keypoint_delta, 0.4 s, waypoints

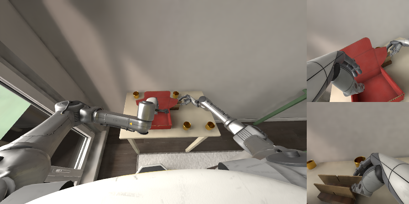R 243 748 562, -76 65 4, 2 -4 100, 20, tips 16 32 135, 25 68 136, 7 69 135, -11 43 71. L 19 570 367, 19 98 8, 4 7 -100, 27, tips 15 -29 135, 25 -72 136, 7 -73 136, -11 -43 71. Base. Head -6 53. Camera 800, 0 80 60, 100 0 0

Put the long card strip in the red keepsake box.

R500500500501499513501500487t501507500i500494500m500495500r500500500 L500500500501500495500500504t500500500m500499500r500500500 B500500500
